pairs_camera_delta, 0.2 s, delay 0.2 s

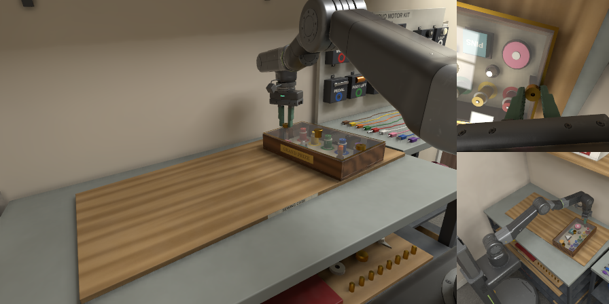R 214 -107 976, 8 92 38, -76 -19 62, 24. Base. Camera 381, -9 -92 -38

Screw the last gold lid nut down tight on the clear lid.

position x=+0 y=+0 z=+0 rotation rx=+3.9 ry=+44.8 rz=+18.3 grip=-6 | base forward=+0 left=+0 turn_left=+0.0
